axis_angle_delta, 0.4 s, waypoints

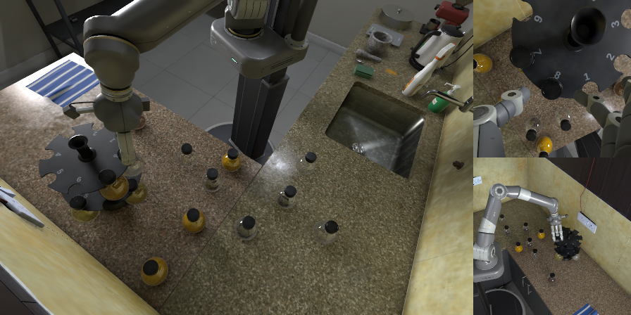R 629 229 285, 20 -5 -98, -20 -98 1, 69, tips 0 -47 176, 30 109 169, 0 45 178, -30 111 167. Camera 659 682 840, -39 -39 -83, -80 59 10

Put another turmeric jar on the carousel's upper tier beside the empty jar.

position: -4.5 4.4 0.3; rotation: 0.01 0.00 1.00 8.8; gripper: 9.2; thumb: 0.0 -1.2 0.0; index: 0.0 1.4 -1.1; middle: 0.0 1.2 0.0; ring: 0.0 1.4 -1.0
